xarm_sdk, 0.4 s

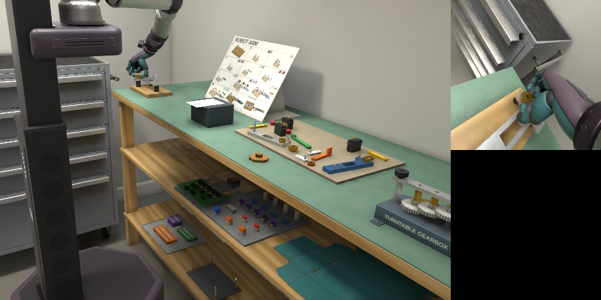R 425 499 908, 0 0 -100, -51 86 0, 19, tips 17 23 107, 17 70 108, 6 44 74, -10 40 66, -22 39 60. Base. Camera -313 -1316 1301, 53 77 -36, 83 -55 4
arm.set_servo_cartesian([424.6, 499.1, 907.7, 180.0, -0.1, -149.2])
arm.set_gripper_position(170)
arm.move_thumb(16.9, 22.5, 106.7)
arm.move_index(17.1, 69.6, 108.2)
arm.move_middle(6.4, 43.7, 74.1)
arm.move_ring(-9.8, 39.9, 66.1)
arm.move_little(-21.6, 39.2, 59.5)
base.move(0.0, 0.0, 0.0)

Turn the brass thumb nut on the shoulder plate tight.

arm.set_gripper_position(114)
arm.move_thumb(17.3, 28.1, 104.8)
arm.move_index(18.3, 60.2, 105.6)
arm.move_middle(6.4, 43.7, 74.2)
arm.move_ring(-9.8, 40.4, 65.1)
arm.move_little(-21.4, 39.3, 59.5)
base.move(0.0, -0.2, 0.0)
